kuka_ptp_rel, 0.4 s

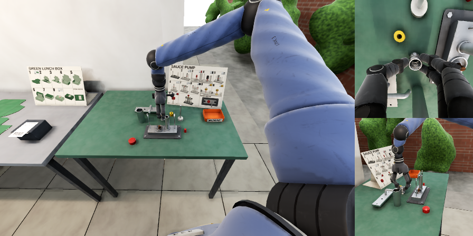R joints 114 29 -126 100 -63 19 -1, 788 -173 48, -4 1 -100, -93 37 4, 24, tips 0 -23 176, 15 23 178, -15 23 178. Torso joints 605. Camera 136 -35 607, 69 -26 -67, -36 -93 0

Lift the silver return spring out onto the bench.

PTP_REL {A1 -0.26, A2 -0.02, A3 -0.07, A4 -0.15, A5 0.13, A6 -0.15, A7 -0.09}
GRIP(25.4)
SET_thumb({thumb_x 0.0, thumb_y -9.1, thumb_z 1.8})
SET_index({index_x 0.0, index_y 6.5, index_z 1.5})
SET_middle({middle_x 0.0, middle_y 7.6, middle_z 2.0})
